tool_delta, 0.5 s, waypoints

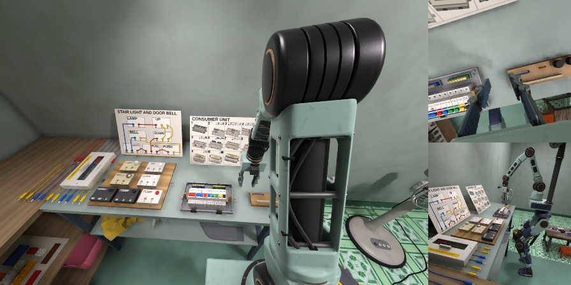R 161 597 401, 0 100 1, 100 0 -5, 48. Base. Camera 696, 0 65 76, 100 0 0

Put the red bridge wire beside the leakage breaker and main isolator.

R483641531499499500480 B500500500
